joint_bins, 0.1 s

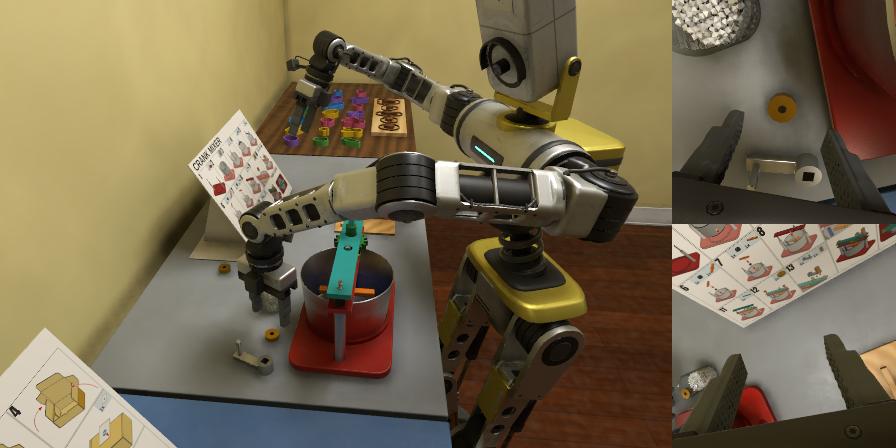R joints 98 85 -72 115 -89 94 -115, 406 -391 299, 38 1 -93, -53 -81 -23, 64. L joints 102 -4 -137 57 -49 61 -94, 537 21 72, 0 0 -100, -66 75 0, 64. Torso joints 469. Base. Camera 567 745 705, -19 -84 -52, -98 22 0

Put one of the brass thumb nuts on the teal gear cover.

128 128 128 128 128 128 128 148 125 127 128 125 127 127 127 147 128 128 128 128
